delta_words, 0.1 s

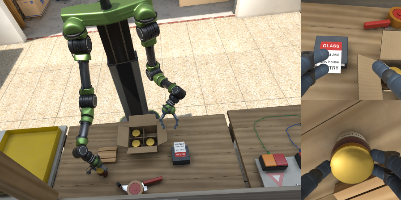R -507 1405 591, 0 100 0, -93 0 36, 49, tips 0 -33 145, 12 33 146, -12 34 146. L -16 1242 797, -3 69 -73, -100 0 4, 59, tips 0 38 145, 12 -38 146, -12 -38 146. Base. Camera 2273, -9 76 64, 99 12 0

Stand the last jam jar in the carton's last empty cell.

R up 20 close 15t500527491i500478494m500477494 L right 0 open 1t500500500i500500500m500500500 B500500500
